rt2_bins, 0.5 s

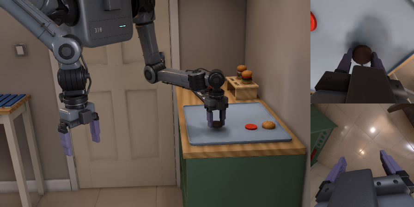R 353 -402 1045, 0 0 -100, 0 -100 0, 94. L 428 263 895, 1 0 -100, -51 -86 0, 51. Base. Camera 1095 -907 1460, -62 71 -33, 76 64 -6

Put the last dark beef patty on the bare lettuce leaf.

0 128 128 128 128 128 128 0 126 131 132 128 128 128 122 128 128 128
